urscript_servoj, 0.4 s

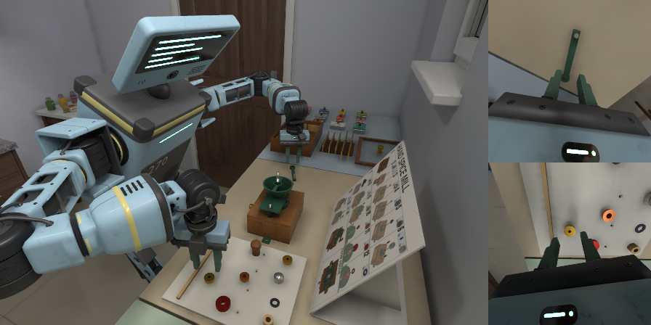R joints 123 62 -92 123 92 -90 -44, 430 -280 67, 0 0 -100, 97 25 0, 41. L joints 134 62 -108 112 95 -82 -21, 472 320 58, 0 0 -100, -94 -34 0, 30. Torso joints 375. Base. Camera 704 -645 577, -37 80 -48, 91 41 -3
servoj([2.1451, 1.0849, -1.6130, 2.1388, 1.6009, -1.5630, -0.7753]) # right
rq_move(161) # right
servoj([2.3440, 1.0737, -1.8928, 1.9560, 1.6511, -1.4387, -0.3670]) # left
rq_move(185) # left
set_torso([0.375])
set_base([0.000, 0.000, 0.0000])

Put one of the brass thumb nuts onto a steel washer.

servoj([2.1192, 1.0822, -1.6217, 2.1407, 1.5739, -1.5427, -0.8112]) # right
